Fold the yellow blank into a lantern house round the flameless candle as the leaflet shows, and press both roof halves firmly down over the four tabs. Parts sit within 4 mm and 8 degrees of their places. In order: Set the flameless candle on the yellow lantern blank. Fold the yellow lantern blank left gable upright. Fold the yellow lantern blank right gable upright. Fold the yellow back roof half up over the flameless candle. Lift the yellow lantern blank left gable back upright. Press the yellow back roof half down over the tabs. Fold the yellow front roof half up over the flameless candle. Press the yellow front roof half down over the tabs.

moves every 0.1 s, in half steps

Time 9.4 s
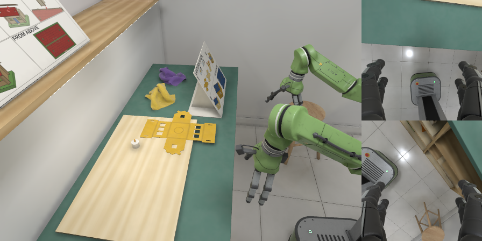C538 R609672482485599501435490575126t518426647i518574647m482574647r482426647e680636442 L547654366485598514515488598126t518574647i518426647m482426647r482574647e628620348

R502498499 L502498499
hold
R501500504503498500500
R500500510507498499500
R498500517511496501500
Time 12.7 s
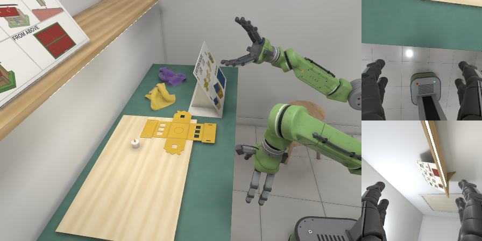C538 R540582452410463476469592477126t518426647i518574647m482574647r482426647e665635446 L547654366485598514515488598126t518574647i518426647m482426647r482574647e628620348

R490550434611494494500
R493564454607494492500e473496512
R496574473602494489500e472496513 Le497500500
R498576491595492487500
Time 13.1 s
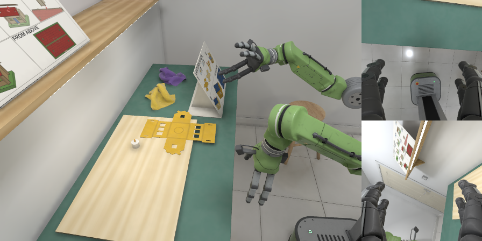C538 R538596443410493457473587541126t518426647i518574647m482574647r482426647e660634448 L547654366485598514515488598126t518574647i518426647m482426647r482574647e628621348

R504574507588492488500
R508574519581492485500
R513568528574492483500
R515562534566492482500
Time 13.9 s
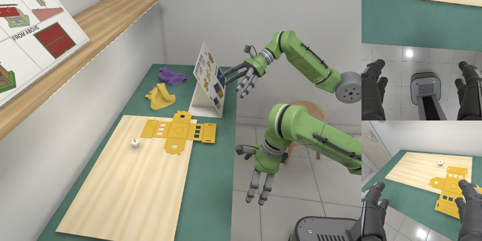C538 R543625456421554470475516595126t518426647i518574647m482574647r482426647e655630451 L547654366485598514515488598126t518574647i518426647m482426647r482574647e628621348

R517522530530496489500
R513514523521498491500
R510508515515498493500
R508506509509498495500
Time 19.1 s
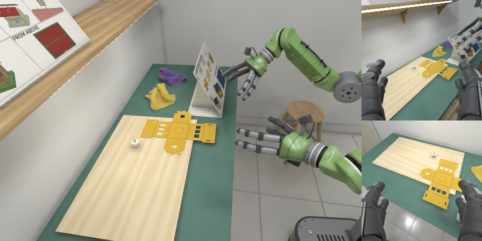C538 R546629462427564479472500596126t518426647i518574647m482574647r482426647e653630452 L548619379436519575577523560126t518574647i518426647m482426647r482574647e659638339

L517514473485500463500
L516514469485494466500
L515512465485490466500
L514510460487488469500
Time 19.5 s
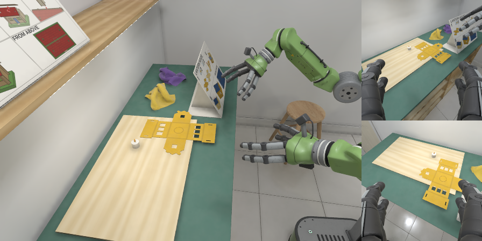C538 R546629462427564479472500596126t518426647i518574647m482574647r482426647e653630452 L551622372441543568578509562126t518574647i518426647m482426647r482574647e656634338

L513508459486486473500e481490495
L511506460487486477500
L509504464489486480500
L509502467492486484500
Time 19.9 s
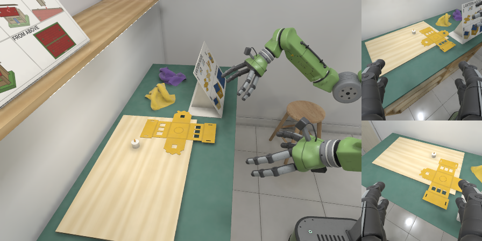C538 R546629462427564479472500596126t518426647i518574647m482574647r482426647e653630452 L553624364442557558572503569126t518574647i518426647m482426647r482574647e653632337

L508500472493488488500
L508500478494490489500
L505500483496492493500
L502500490497496497500
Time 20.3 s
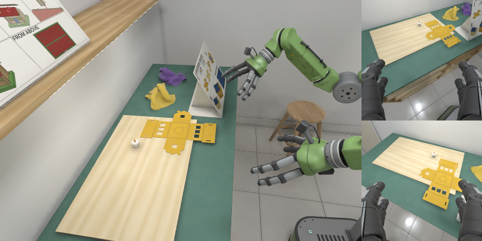C538 R546629462427564479472500596126t518426647i518574647m482574647r482426647e653630452 L554625358443564551566500575126t518574647i518426647m482426647r482574647e652630337

hold
hold
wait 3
L506496501
Le496504501
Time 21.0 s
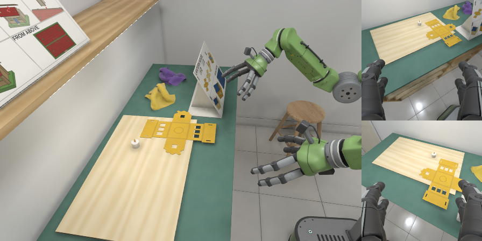C538 R546629462427564479472500596126t518426647i518574647m482574647r482426647e653630452 L554625358443564551566500575126t518574647i518426647m482426647r482574647e652630337

hold
hold
hold
hold
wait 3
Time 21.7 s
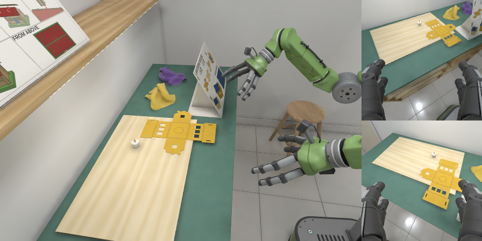C538 R546629462427564479472500596126t518426647i518574647m482574647r482426647e652631452 L555625358443564551566500575126t518574647i518426647m482426647r482574647e652630337

hold
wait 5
B504502499
B510505498
B518509496
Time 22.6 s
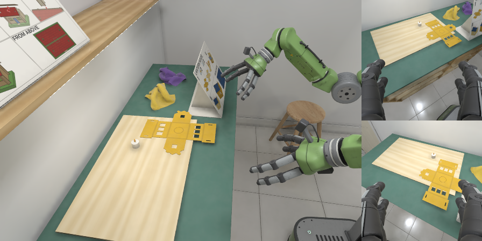C538 R545629462426564479473500596126t518426647i518574647m482574647r482426647e650631451 L554624358443564551567501575126t518574647i518426647m482426647r482574647e649630336

B525513495
B532516493
B538519492
B543521491
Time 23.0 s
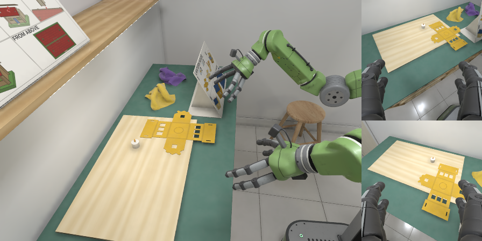C538 R529629459426564481475500597126t518426647i518574647m482574647r482426647e638631447 L536625355444564552568500573126t518574647i518426647m482426647r482574647e634630332

B547523490
B550525489
B552526488
B553526488
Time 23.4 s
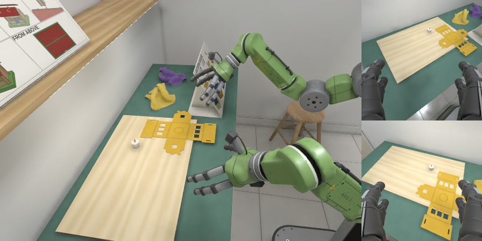C538 R509629456425564483478500598126t518426647i518574647m482574647r482426647e617631440 L511625352446564554571500571126t518574647i518426647m482426647r482574647e610630325

B554527488
B554527488
B553526489
B550524490
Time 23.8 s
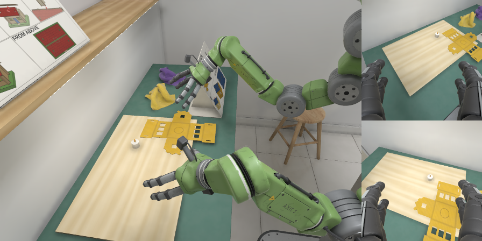C538 R486629453425565486482500598126t518426647i518574647m482574647r482426647e595631434 L485625349448564556573500568126t518574647i518426647m482426647r482574647e583630319

B545523490
B541521491
B536518492
B530514493
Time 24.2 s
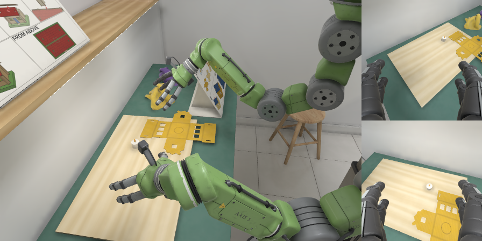C538 R472629451425565488484500599126t518426647i518574647m482574647r482426647e577631429 L468625347449564557575500566126t518574647i518426647m482426647r482574647e563630315

B523511495
B516508497
B509505498
hold
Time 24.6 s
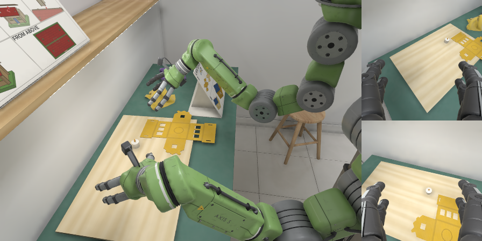C538 R464629451425565489485500599126t518426647i518574647m482574647r482426647e570631427 L459625347450564558576500565126t518574647i518426647m482426647r482574647e554630313

hold
hold
hold
hold
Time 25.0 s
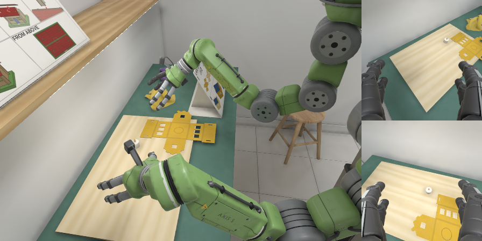C538 R466629451424564489485500599126t518426647i518574647m482574647r482426647e569631427 L461625347450564558576500565126t518574647i518426647m482426647r482574647e554630313

hold
hold
hold
hold
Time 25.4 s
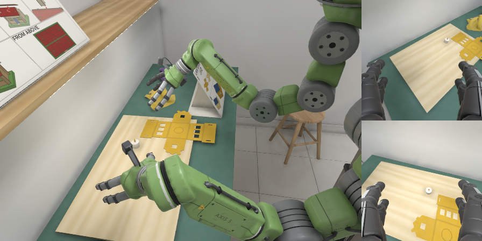C538 R465629451424565489485500599126t518426647i518574647m482574647r482426647e569631427 L460625347450564558576500565126t518574647i518426647m482426647r482574647e553630313

hold
R503504500e497506500 L503504500e497506500
R500516500e497516500 L500516500e497518500
R499530499e497530500 L500530500e497530500
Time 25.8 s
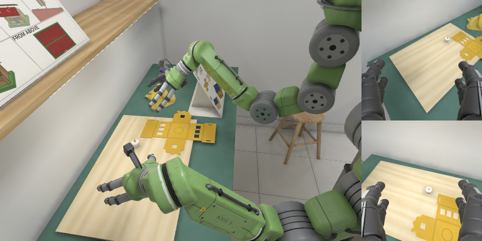C538 R465632451424564489485500599126t518426647i518574647m482574647r482426647e569632427 L460627347450564558576500565126t518574647i518426647m482426647r482574647e553632313

R501540499e500540500 L501540499e500540500
R503550500e501546499 L503550500e503546500
R503550500e501546499 L503550500e503546500
R504546498e500544500 L503546500e500544500
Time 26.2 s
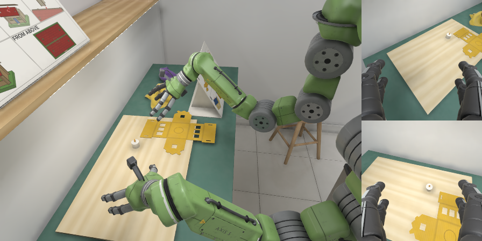C538 R465641451424564489485500599126t518426647i518574647m482574647r482426647e570642427 L460637347450564558576500565126t518574647i518426647m482426647r482574647e554642313

R504542498e500544500 L504542498e497544500
R501540499e497542500 L501540499e497544500
R501542499e497542500 L501542499e497542500
R501540499e499542501 L501542499e497542500
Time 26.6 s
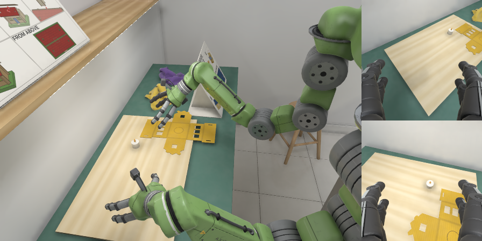C538 R465652451424565489485500599126t518426647i518574647m482574647r482426647e570651427 L460648347450564558576500565126t518574647i518426647m482426647r482574647e554651313

R503542500e499542501 L503540500e497542500
R503540500e499542501 L503538500e497540500
R503540500e499542501 L503540500e499540501
R503538500e497540500 L501540499e497542500
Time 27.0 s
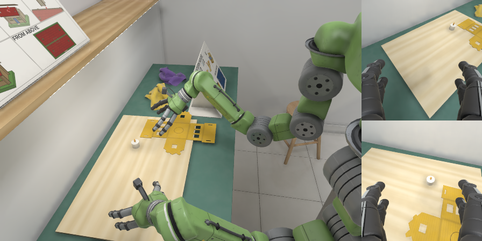C538 R465662451424564489485500599126t518426647i518574647m482574647r482426647e570661427 L460657347450564558576500565126t518574647i518426647m482426647r482574647e554661313

R501534499e496540502 L501536499e496540499
R501526499e493536504 L501526499e492536500
R501514499e494522503 L503514500e494522500
hold
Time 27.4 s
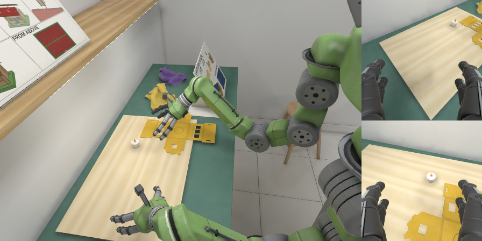C538 R465667451424564489485500599126t518426647i518574647m482574647r482426647e569668427 L460662347450564558576500565126t518574647i518426647m482426647r482574647e553668313

R503498500
hold
hold
hold
E509504
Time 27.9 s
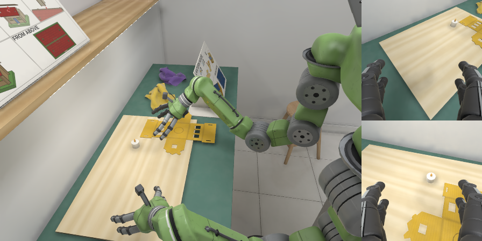C538 R465667451424564489485500599126t518426647i518574647m482574647r482426647e569668427 L460662347450564558576500565126t518574647i518426647m482426647r482574647e553668313

E533517
E564533
E590546
E597550
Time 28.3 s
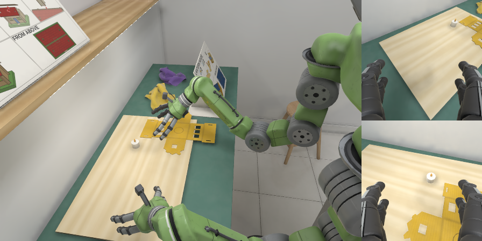C538 R465667451424564489485500599126t518426647i518574647m482574647r482426647e569668427 L460662347450564558576500565126t518574647i518426647m482426647r482574647e553668313

E583543
E552527
hold
hold
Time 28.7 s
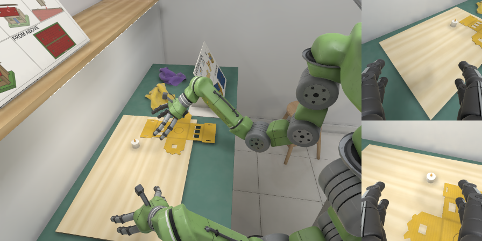C538 R465667451424564489485500599126t518426647i518574647m482574647r482426647e569668427 L460662347450564558576500565126t518574647i518426647m482426647r482574647e553668313

hold
hold
hold
hold
R482514503499502503500t500503500i500497500m500497500r500503500
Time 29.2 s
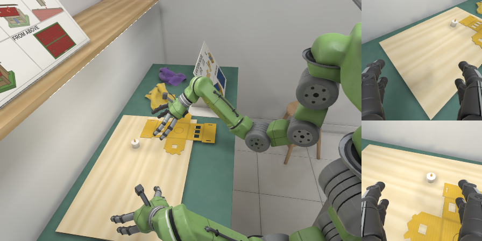C538 R464667451424564489485500599126t518426647i518574647m482574647r482426647e569668427 L460662347450564558576500565126t518574647i518426647m482426647r482574647e553668313

R463530508500504506500t500509500i500491500m500491500r500509500
R449540512500508508500t500512500i500488500m500488500r500512500
R442546514499510511500t500510500i500489500m500489500r500511500
R437548513500508513500t500507500i500489500m500489500r500511500
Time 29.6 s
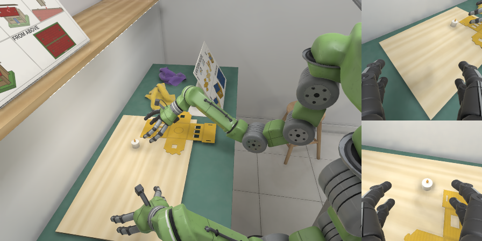C538 R452676454420560492491501600105t518439647i518560647m482560647r482440647e566670428 L460662347450564558576500565126t518574647i518426647m482426647r482574647e553668313

R441546512499508511500t500506500i500489500m500489500r500511500
R453538511500508508500t500505500i500489500m500489500r500511500
R466526506500506508500t500506500i500489500m500489500r500511500
R484514503t500507500i500489500m500489500r500511500
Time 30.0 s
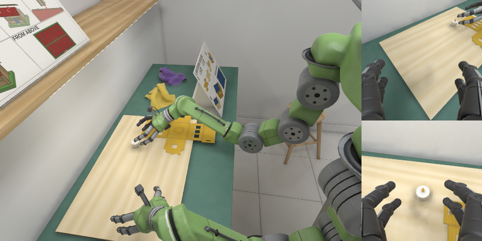C538 R442684456417555495495501600085t518446647i518547647m482547647r482453647e562670428 L460662347450564558576500565126t518574647i518426647m482426647r482574647e553668313

R496502501t500508500i500496500m500496500r500504500
Rt500509500i500496500m500496500r500504500
Rt500509500i500497500m500497500r500503500
Rt500500499i500493499m500493499r500507499
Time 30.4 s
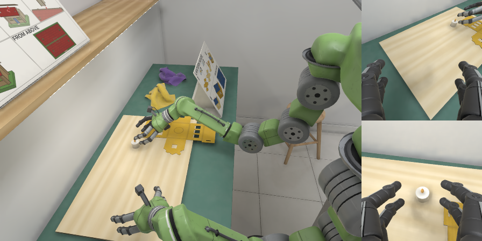C538 R442684456416555496495500600068t518457647i518542647m482542647r482458647e562670428 L460662347450564558576500565126t518574647i518426647m482426647r482574647e553668313

Rt500513498i500474495m500474495r500526495
R502500499t500503500i500499500m500499500r500501500
Ri500506501m500506501r500494501
hold
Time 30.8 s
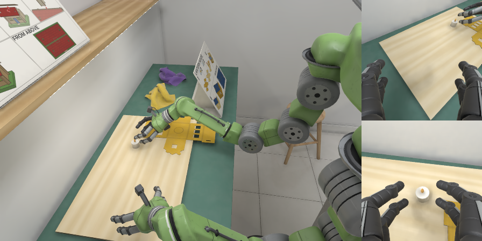C538 R442684456416555496495500600060t518461647i518536647m482536647r482464647e562670428 L460662347450564558576500565126t518574647i518426647m482426647r482574647e553668313

hold
hold
hold
R487514500
R473530500
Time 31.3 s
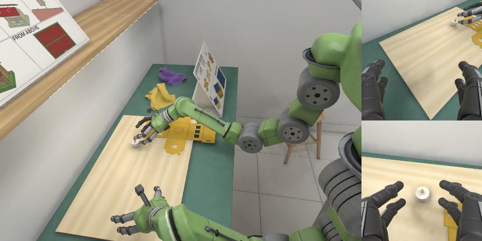C538 R441685456416555496495500600063t518460647i518540647m482540647r482460647e562670428 L460662347450564558576500565126t518574647i518426647m482426647r482574647e553668313

R468534499
R472532498
R476524497
R482516497
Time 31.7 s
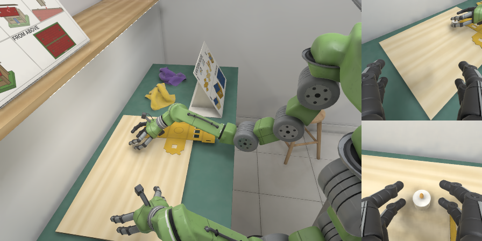C538 R434693456416555495495500600063t518460647i518540647m482540647r482460647e557668429 L460662347450564558576500565126t518574647i518426647m482426647r482574647e553668313

R491508499
hold
hold
hold
Rt500506500i500494500m500494500r500506500
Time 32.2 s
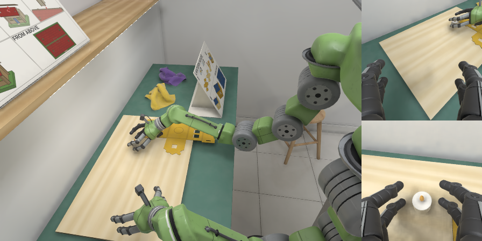C538 R433694456416555496495500600063t518460647i518540647m482540647r482460647e556668429 L460662347450564558576500565126t518574647i518426647m482426647r482574647e554668313

Rt500511500i500489500m500489500r500511500
Rt500512500i500488500m500488500r500512500
Rt500513500i500488500m500488500r500512500
Rt500503499i500496499m500496499r500504499
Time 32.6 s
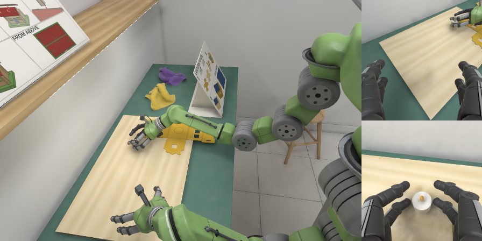C538 R433694456416555496495500600039t518473647i518528647m482528647r482472647e556668429 L460662347450564558576500565126t518574647i518426647m482426647r482574647e553668313

Rt500507498i500490497m500490497r500510497
Rt500503500i500496500m500496500r500504500
Rt500504499i500495499m500495499r500505499
Rt500506498i500492498m500489497r500511497
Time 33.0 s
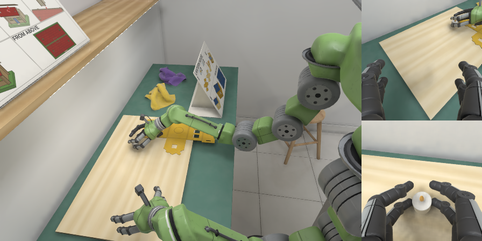C538 R433694456416555496495500600026t518479646i518521646m482525647r482475647e556668429 L460662347450564558576500565126t518574647i518426647m482426647r482574647e553668313

Rt500509496i500487495m500483494r500517494
Rt500508498i500489496
Rt500504499i500494498m500484495r500516495
Rt500500501i500499500m500485495r500515495
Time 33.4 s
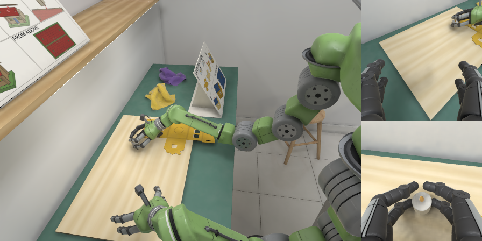C538 R433694456416555496495500600006t518488643i518509641m482524646r482476646e556668429 L460662347450564558576500565126t518574647i518426647m482426647r482574647e553668313

Rt500491504i500512505m500498501r500502501
Rm500497501r500503501
R502482499 L505502515
R502456499m500495500r500505500 L509510541
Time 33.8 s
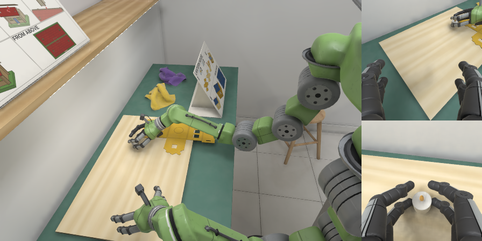C538 R433693456416555496495500600025t518479647i518520646m482525647r482475647e556668429 L460663349450564558576500565126t518574647i518426647m482426647r482574647e554668314

R510430499t500499500m500494499r500506499 L515518569503502501500
R525416499500498500500 L521522592
R534418500499496498500m500493498r500507498 L520522590501504502500
R538434501501494497500 L516516570
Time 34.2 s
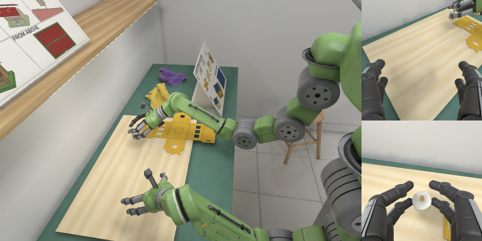C538 R437677456417555495494500600026t518479647i518521646m482524648r482476648e557666430 L464667366451564559577500564126t518574647i518426647m482426647r482574647e558671318

R537448499501494497500m500492498r500508498 L512514557503502501500
R537454499499494498500 L512514553
R537452499m500492498r500509498 L512514551503502501500
R537452499499496498500m500491497r500509497 L512512551
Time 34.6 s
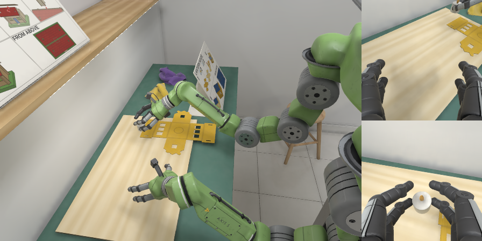C538 R444667456417556492491500600027t518479647i518521646m482524648r482476648e559665430 L466670377451563560577500563126t518574647i518426647m482426647r482574647e559672321

R537450499499494498500r500510497 L512512553
R537452499499494498500m500490497 L512514553503502501500
R537452497499494498500r500510497 L512514551
R537452499501494497500m500489497r500511497 L512512551
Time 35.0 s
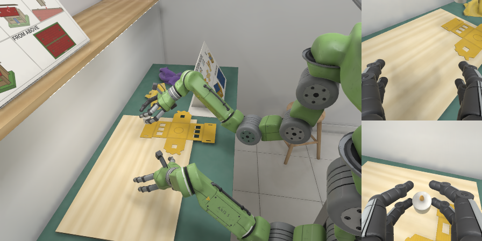C538 R453656456418557489487500599027t518479647i518521646m482524647r482476647e561662432 L468674390451562561578500562126t518574647i518426647m482426647r482574647e560673323

R537450499r500511496e499490511 L510512553501502502500
R537452497499496498500m500488497 L512514553
R546444498499494498500r500512496 L513516563503502501500
R558426498499492498500m500487496 L516518585
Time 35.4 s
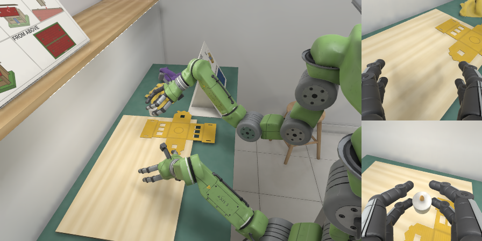C538 R461645456419558486483500599027t518479647i518521646m482524647r482476647e562659434 L470677403451561562579500562126t518574647i518426647m482426647r482574647e559674327

R560424498499492498500 L520524598503504501500
R548438500501492497500r500513496 L522522602503504503500
R529460499m500486496 L521520600
R512482498r500514496 L520516598503504501500
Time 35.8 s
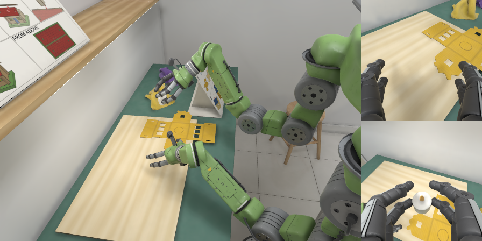C538 R471632456421558483479499598027t518478647i518521646m482524647r482476647e563653437 L474682423452560564580500560126t518574647i518426647m482426647r482574647e556673336

R503496497m500485495 L520512596503504501500
L519508593503502501500
Rr500515496 L519504593503502501500
Rm500484495 L521502592503504501500
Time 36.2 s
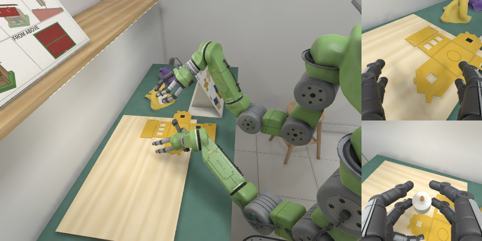C538 R472631456421559483479500598027t518479647i518521646m482524647r482476647e563653437 L478685445453559565581500559126t518574647i518426647m482426647r482574647e553669347

L520502590503504501500
Rm500484495r500516495 L518500591504502501500
Rr500517495 L518500591505502503500
Rm500483495 L517500589503504503500
